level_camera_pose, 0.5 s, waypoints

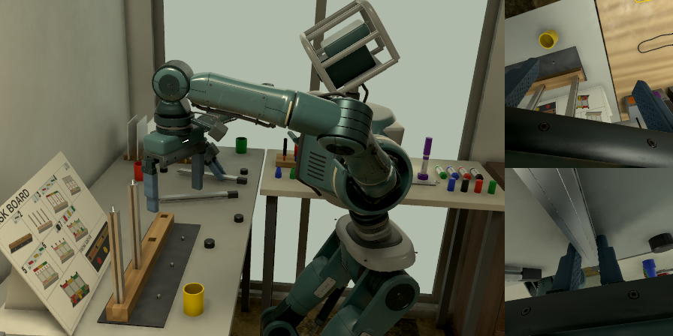R -88 744 1770, 59 79 -18, 29 0 96, 20. L -126 403 870, 0 100 0, -56 0 -83, 110. Base. Camera 763, 1 37 93, 100 -3 0
R478686693559579482529500596020 L468601467500600500444500417110 B500500500

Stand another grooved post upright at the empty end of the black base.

R471670675544589484527503596000
